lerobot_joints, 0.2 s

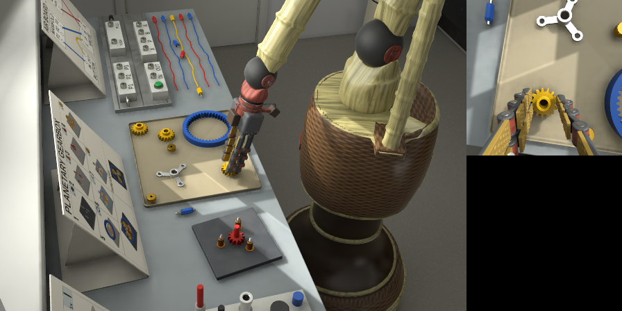R joints -34 -17 63 105 1 14 0, 391 242 43, 22 15 -97, 55 -83 0, 38. Torso joints 144. Base. Camera 265 1357 1085, 8 -73 -67, -99 -14 4
{"j1.pos": -33.6, "j2.pos": -17.2, "j3.pos": 63.3, "j4.pos": 105.1, "j5.pos": 0.5, "j6.pos": 13.5, "j7.pos": -0.3, "grip.pos": 29, "t1.pos": 144.3, "forward.pos": 0.0, "left.pos": 0.0, "turn_left.pos": 0.0}

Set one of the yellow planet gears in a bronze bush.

{"j1.pos": -33.6, "j2.pos": -17.2, "j3.pos": 63.2, "j4.pos": 105.0, "j5.pos": 0.5, "j6.pos": 13.7, "j7.pos": -0.2, "grip.pos": 0, "t1.pos": 144.3, "forward.pos": -0.1, "left.pos": -0.1, "turn_left.pos": 0.0}
